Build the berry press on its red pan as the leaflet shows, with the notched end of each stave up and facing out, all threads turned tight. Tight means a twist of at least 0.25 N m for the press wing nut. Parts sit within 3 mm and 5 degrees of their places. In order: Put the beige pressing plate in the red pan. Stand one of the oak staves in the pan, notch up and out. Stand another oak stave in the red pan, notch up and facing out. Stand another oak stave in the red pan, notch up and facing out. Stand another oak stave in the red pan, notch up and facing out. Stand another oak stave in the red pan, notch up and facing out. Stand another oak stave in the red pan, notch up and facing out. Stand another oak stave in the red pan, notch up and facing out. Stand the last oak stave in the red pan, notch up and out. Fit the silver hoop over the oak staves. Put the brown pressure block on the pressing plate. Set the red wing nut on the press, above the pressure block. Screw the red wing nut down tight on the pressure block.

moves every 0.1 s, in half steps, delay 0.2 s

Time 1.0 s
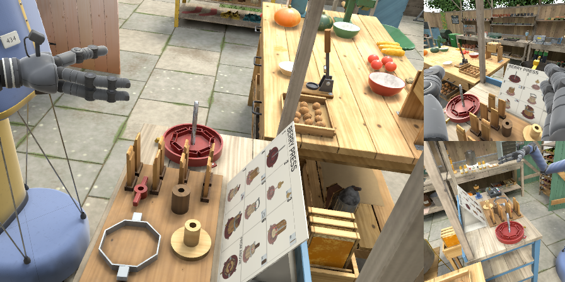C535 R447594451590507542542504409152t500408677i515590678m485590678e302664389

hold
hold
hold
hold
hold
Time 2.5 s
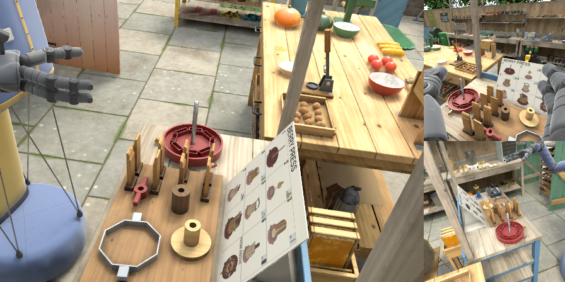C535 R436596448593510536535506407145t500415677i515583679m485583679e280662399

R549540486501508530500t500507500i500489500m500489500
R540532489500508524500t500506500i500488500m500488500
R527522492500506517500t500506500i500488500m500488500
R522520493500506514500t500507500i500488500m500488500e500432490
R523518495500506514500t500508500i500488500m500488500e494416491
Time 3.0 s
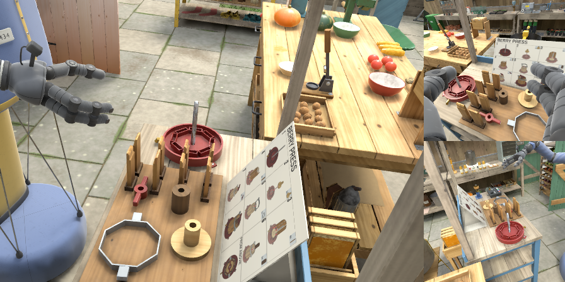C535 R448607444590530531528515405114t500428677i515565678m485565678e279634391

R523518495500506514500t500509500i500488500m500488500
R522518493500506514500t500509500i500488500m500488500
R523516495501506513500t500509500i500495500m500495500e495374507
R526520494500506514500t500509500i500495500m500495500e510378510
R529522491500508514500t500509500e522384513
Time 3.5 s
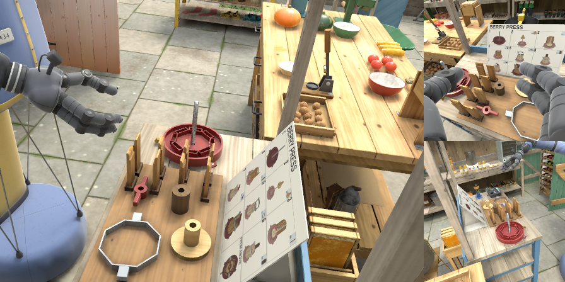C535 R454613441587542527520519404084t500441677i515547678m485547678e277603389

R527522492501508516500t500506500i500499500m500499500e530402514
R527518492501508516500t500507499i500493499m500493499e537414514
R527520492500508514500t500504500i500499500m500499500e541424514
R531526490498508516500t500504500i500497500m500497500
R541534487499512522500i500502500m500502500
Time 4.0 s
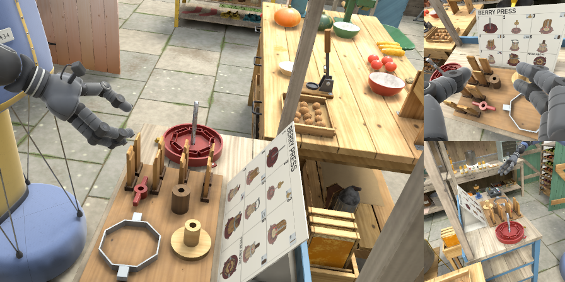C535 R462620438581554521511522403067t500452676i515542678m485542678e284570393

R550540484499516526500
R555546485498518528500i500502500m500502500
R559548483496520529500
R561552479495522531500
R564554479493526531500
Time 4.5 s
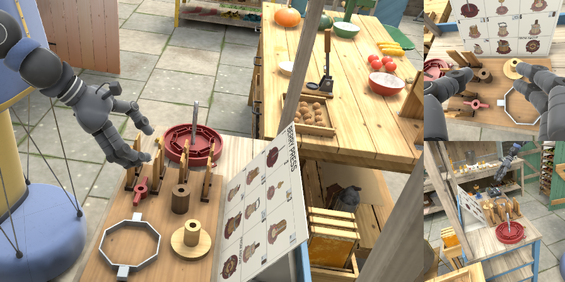C535 R474632433569571511494522403066t500455677i515543678m485543678e307544401

R567558478493528531500e658454560
R569560478491528530500
R571568476491528530500
R565572480489528526500e662514565
R549578486491522520500e624558522
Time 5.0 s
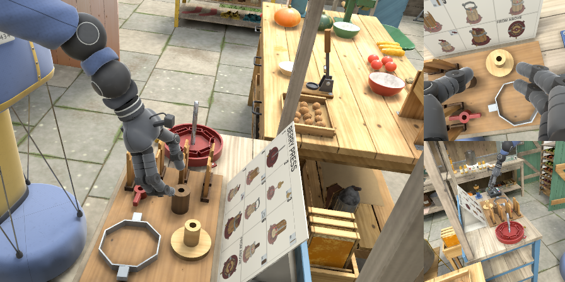C535 R492649426546588493466510406066t500455677i515543678m485543678e347527418

R527574490492512511500e575586480
R506560492497506505500e535582461
R497544498e517566465
R498528503e509542480
R498518506e510526490
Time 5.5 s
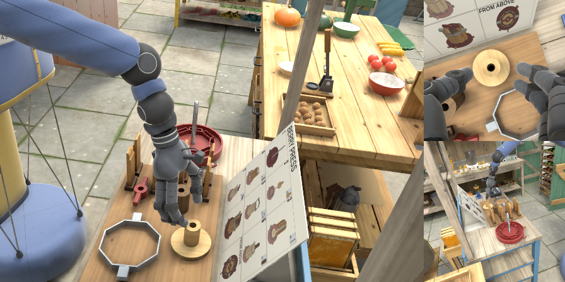C535 R501669422532593483453500412066t500455677i515543678m485543678e374540422

R499508504498500499500
hold
hold
hold
hold
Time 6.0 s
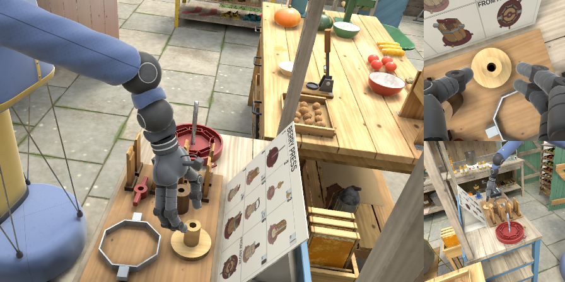C535 R501673423533593483453500412066t500455677i515543678m485543678e375545419

hold
R498494506
R498492506
hold
hold
hold
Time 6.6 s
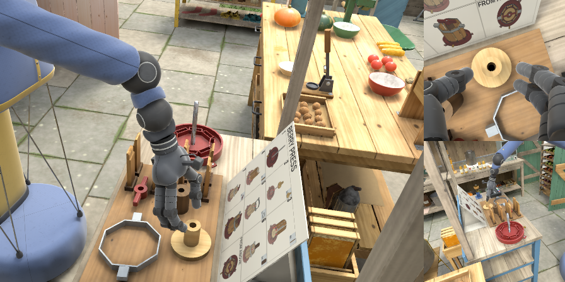C535 R501672423533593483453500412066t500455677i515543678m485543678e374544419

R504508508t500507500i500493500m500493500
R509522511t500502500i500498500m500498500
R513534509t500509498i500493499m500493499
R513538499t500505500i500495500m500495500
R512534494
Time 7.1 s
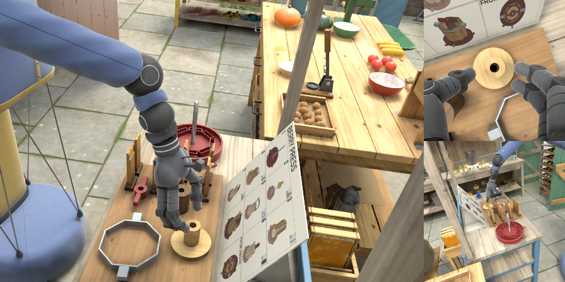C535 R502676424533593483453500412059t500459677i515540678m485540678e377545420

R509528494t500499501i500501501m500501501
R504514501t500508498i500495499m500495499
Rt500502500i500498500m500498500
Rt500505499i500496499m500496499
Rt500501501i500498501m500498501
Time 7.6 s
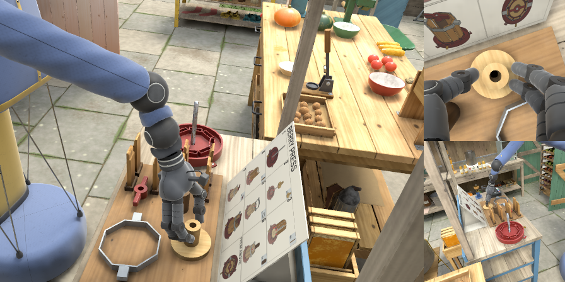C535 R505684423533593483453500412045t500467676i515534677m485534677e381550420

Rt500503501i500496501m500496501
Rt500503501
Rt500504500i500495500m500495500
Rt500505500i500494500m500494500
Rt500505500i500494500m500494500
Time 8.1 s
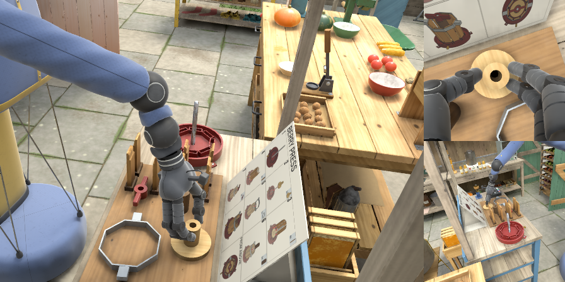C535 R505683423533593483453500412037t500470677i515530678m485530678e381550420

Rt500500501i500499500m500494500
Rt500507498i500495498m500495498
Rt500514494i500489496m500491496
Rt500521492i500485495m500487495
hold
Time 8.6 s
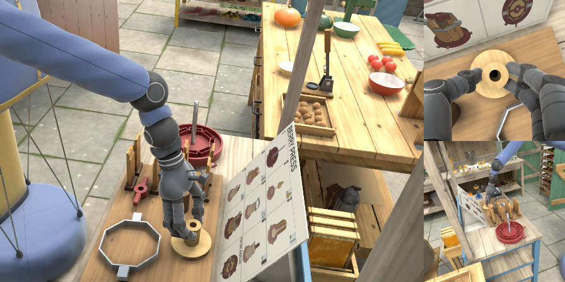C535 R505683423533593483453500412030t500473677i515526678m485525678e381550420

Ri500485495m500486496
hold
hold
R499478502e498504496
R499454502e491492499
R498424503e484474506
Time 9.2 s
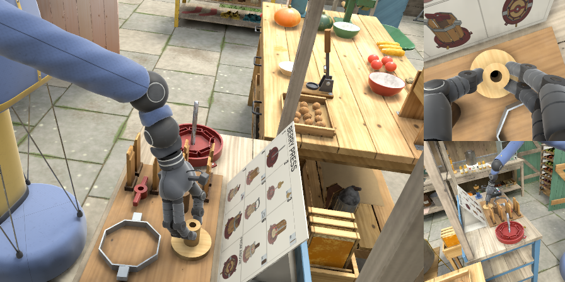C535 R505683423533593483453500412028t500475676i515526678m485525678e381550420

R498400506e480462511
R496388517e480454515
R493386527e480456515
R487396547e480478503
R481412565e483484503
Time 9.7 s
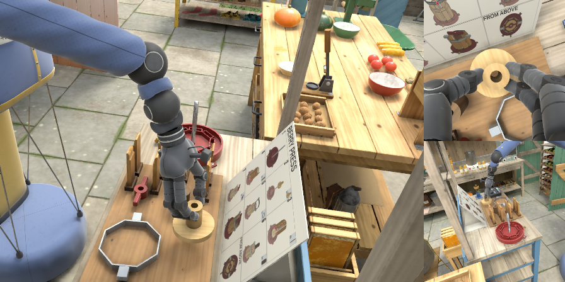C535 R505664424533593483453500412028t500475676i515526678m485525678e375541422

R476428583e490472515
R472438598e498470520
R472446605e504492508
R472452602e505496506
R475460588e507488515
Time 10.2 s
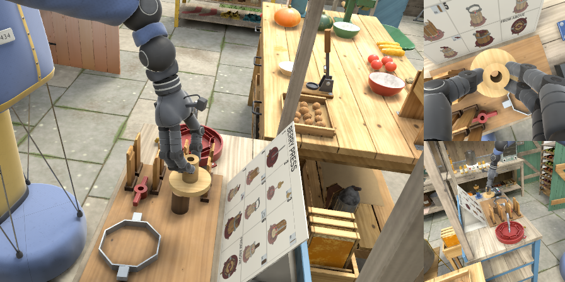C535 R500642442533593482453500412028t500475676i515526678m485525678e370532425

R479464575
R484472557
R490482539
R493490520
hold
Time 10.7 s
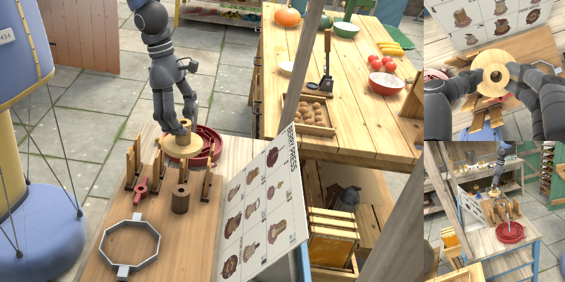C535 R494633462533593482453500412028t500475676i515526678m485525678e370527429

R499496502
hold
hold
hold
R496496502
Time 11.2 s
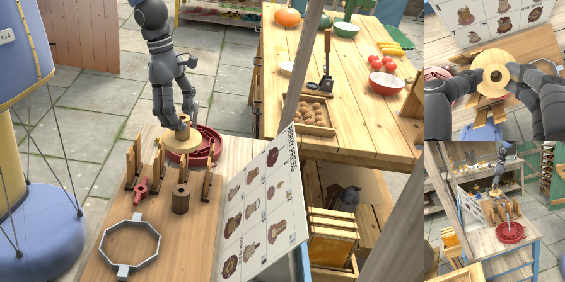C535 R493632465532593483453500412028t500475676i515526678m485525678e371526430

R496496499 B500501500
R495496497 B501502501
R492496494 B501503502
R490498493 B501504502
R486498488500502500500 B501505503
R486496485 B502506503
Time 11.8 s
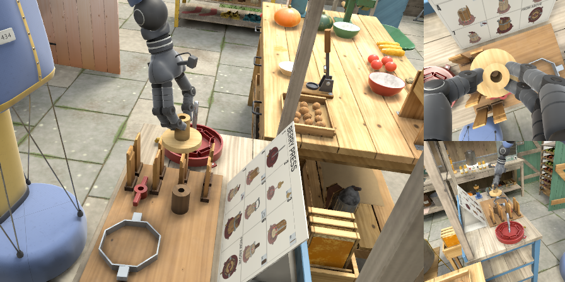C535 R493632465533593483453500412028t500475676i515526678m485525678e370526430

R484496481e485514480 B503506503
R482496480500502500500e482514477 B503507504
R480496476e481512479 B503508505
R478496476500502500500e478510479 B503510505
R475496474e475510477 B503511506
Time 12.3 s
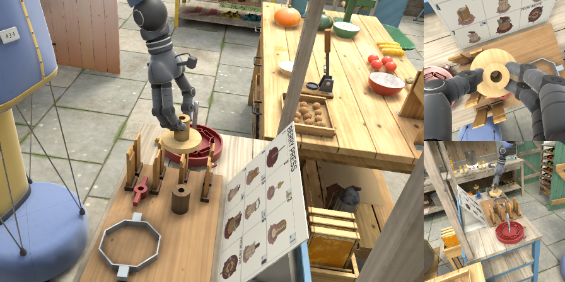C535 R493632464533593483453500412028t500475676i515526678m485525678e370528430

R474496471500502500500e475512477 B504511506
R474496468499504502500e474514475 B504511506
R472498464 B504512507
R469496461498504499500 B504513507
R468494463 B505514507
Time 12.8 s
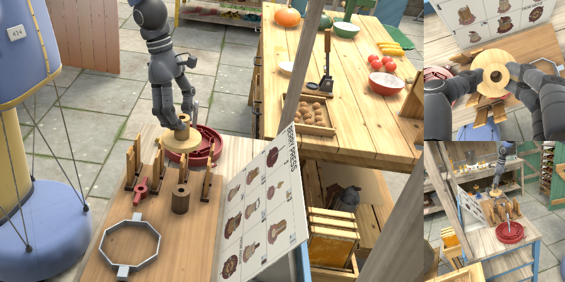C535 R493632465532593483453500412028t500475676i515526678m485525678e369529430

R467496461500504500500 B505514508
R468496460 B505514508
R465496454499504502500e462522470 B505515508
R462498454 B505516509
R463498454499504502500 B506516509
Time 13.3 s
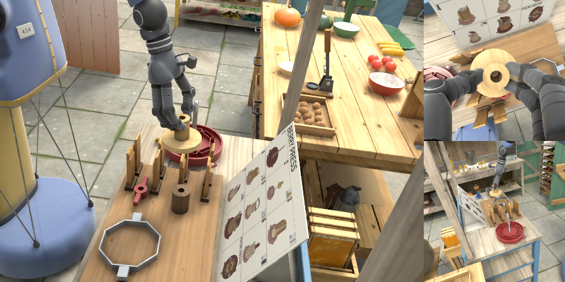C535 R493632465533593483453500412028t500475676i515526678m485525678e368532432

R463494457500504500500 B506516509
R463496454500504500500 B506517509
R462498452 B505517509
R462496452499504502500e456530468 B505517509
R461496453499504502500 B506516509
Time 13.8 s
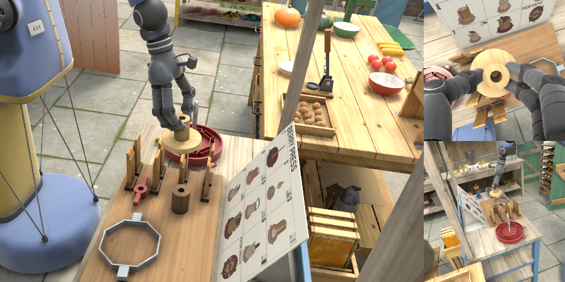C535 R493632465533593483453500412028t500475676i515526678m485525678e367536434

R462496453500504500500 B506516509
R462496452500504500500 B506517509
R459498452497504500500 B505517510
R461496453497504500500 B505517509
R463496455500504500500e459536473 B505516509
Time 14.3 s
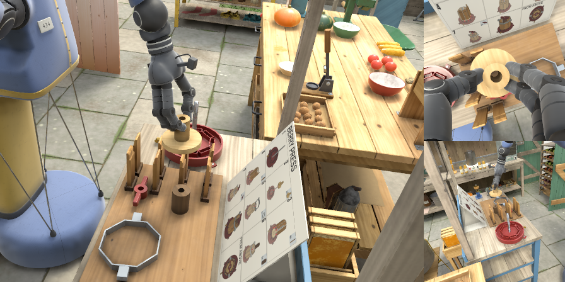C535 R493632464533593483453501411028t500475676i515526678m485525678e365543436

R463496454500504500500e460538473 B506516509
R464498454499504501500e463536475 B506515509
R465496458499504501500 B505515508
R469496461 B505515508
R466496460500504500500 B505515508
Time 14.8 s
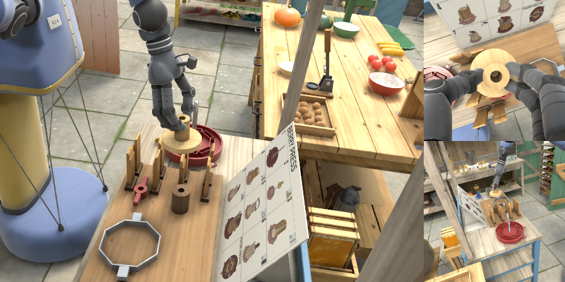C535 R493632464533593483454500411028t500475676i515526678m485525678e365550439

R469496463 B505513507
R469498463499504501500 B504513507
R471496464 B504512507
R472494468 B504512506
R474496470500504500500 B504511506
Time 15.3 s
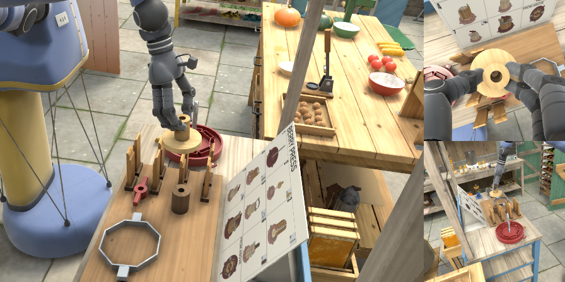C535 R493632465532593483454500411028t500475676i515526678m485525678e364558442

R477498472 B503510506
R480496475 B503509505
R480496478 B503508504
R482496481497502500500e480514494 B503508504
R485496484e483506496 B502507504
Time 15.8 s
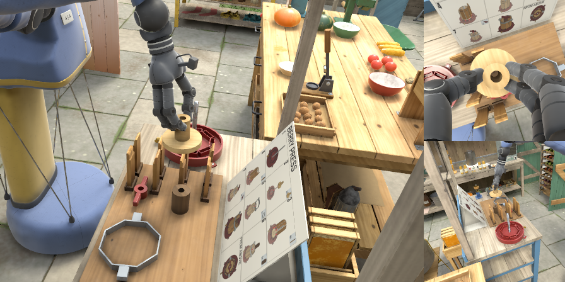C535 R493632465532593483454500411028t500475676i515526678m485525678e364564445

R486494488500502500500e483506496 B502506503
R486496488e486508496 B502505503
R491496490e489508497 B502504502
R493496495e492506497
R495496497 B500501501
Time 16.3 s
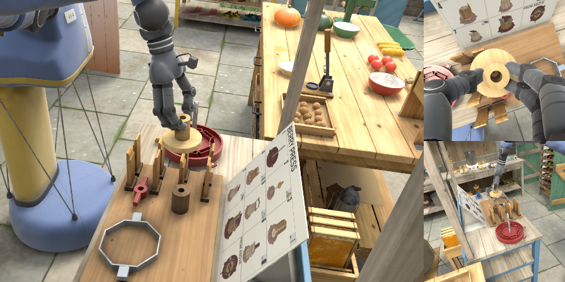C535 R493632465533593483454500411028t500475676i515526678m485525678e364566448

R494496500
hold
hold
hold
R497496521500498500500e497490503
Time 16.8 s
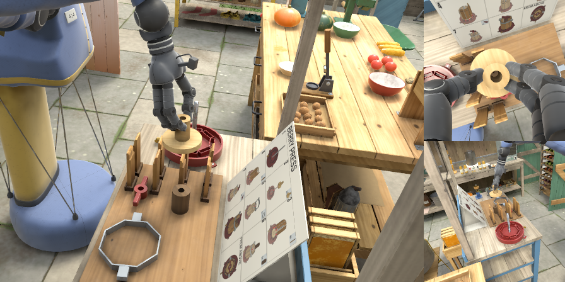C535 R493632465533593483454500411028t500475676i515526678m485525678e364566449

R495496542500496500500e494468511
R493494570499494499500e494436524
R492496593500492500500e495410537
R491494607500490500500e499398547
R489498611501490499500e508426539
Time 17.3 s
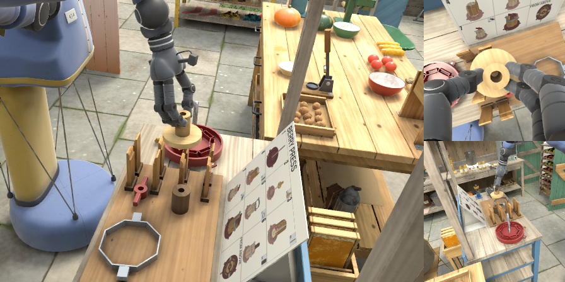C535 R493632473533593484456500410028t500475676i515526678m485525678e363557452

R491498610501490499500e517456525
R491500604503490500500e523476517
R493498595503490500500
R492498582503492500500
R494494562501494499500
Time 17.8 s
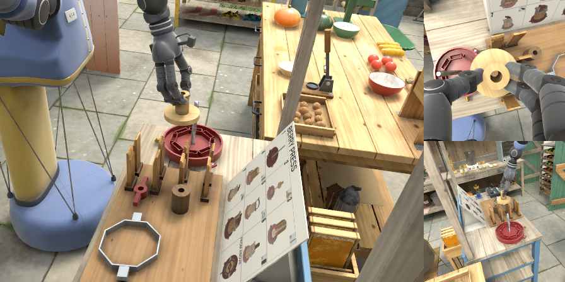C535 R491633500534593486464499407028t500475676i515526678m485525678e367536462

R495496542501496499500
R497496521
hold
hold
hold
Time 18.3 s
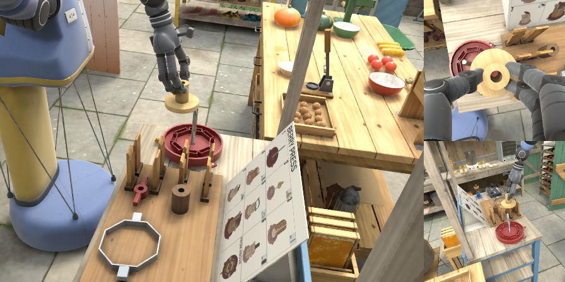C535 R490633514535593488468500405028t500475676i515526678m485525678e371531466

hold
hold
R498496504
hold
R498496504
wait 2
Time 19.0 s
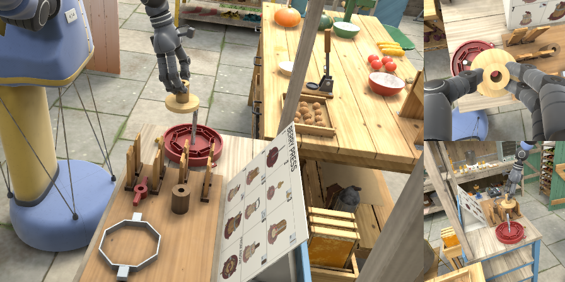C535 R490633515535593488468500405028t500475676i515526678m485525678e371531466

hold
R509498519499500501500
R521498535500500503500
R530498546500500503500
R531498547500500503500
R530498546500498503500
R526498538500498503500
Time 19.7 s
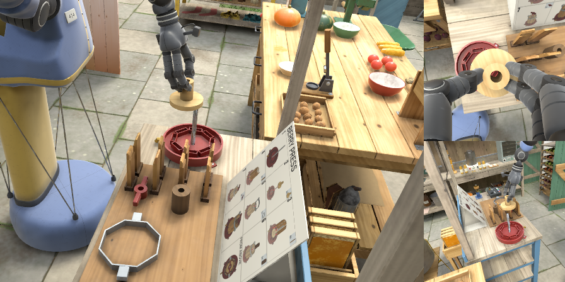C535 R494633520533594488468499405028t500475676i515526678m485525678e378526471

R518502529
R511504522500500500500
R505504514e516510497
R505506512e516512494
R501506507
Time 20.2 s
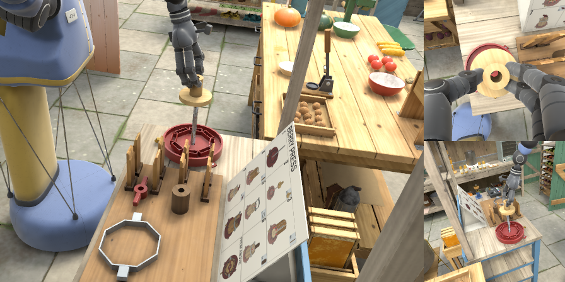C535 R500635529531594488468498405028t500475676i515526678m485525678e389520479

R500502506
R498502504
R497504503
R497506503
R499508501
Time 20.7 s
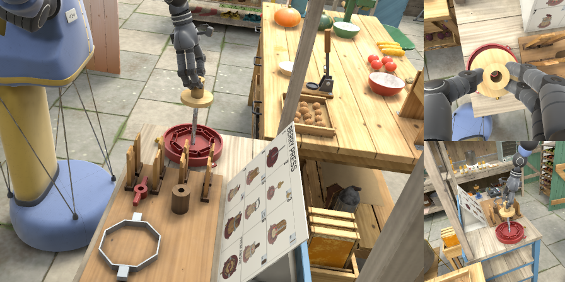C535 R501637530531594488468498405028t500475676i515526678m485525678e391521479

R499510501
R497514503
R498528504
R498544504
R499558501
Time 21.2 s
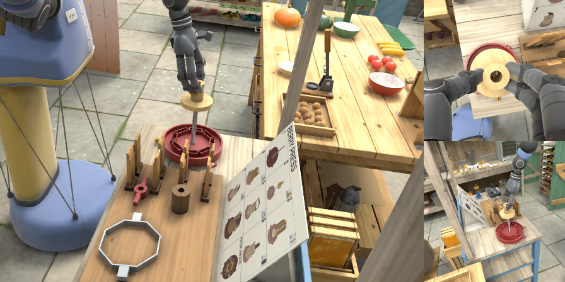C535 R501640530531594488468498405028t500475676i515526678m485525678e393522479

R499562501
R497566503
R497564503e531538483
R497564503e531540483
R497562503e531538486
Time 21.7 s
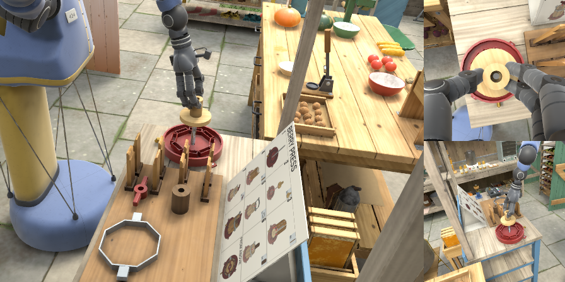C535 R502656530531594488468498405028t500475676i515526678m485525678e400527478

R497562503
R497558503
R497546503
R499530501
R499520501
